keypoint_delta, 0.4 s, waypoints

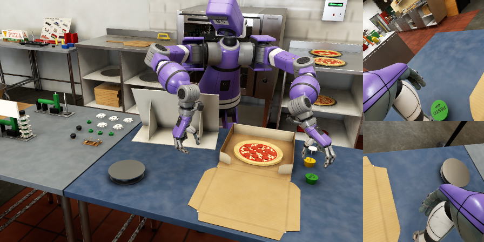R 49 625 1148, 49 86 12, -80 50 -32, 40, tips 15 19 124, 23 74 126, 6 75 125, -10 40 66. L 534 646 1085, 0 100 0, -74 0 67, 71, tips 15 -4 125, 23 -89 125, 6 -90 125, -10 -40 66. Base. Camera 1570, 0 41 91, 100 -1 0

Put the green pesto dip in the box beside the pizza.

R500500500504498501496502498t500499500m500500500r500500501 L500580499496500504503500498t500501500i500500500m500500500r500500500 B500500500
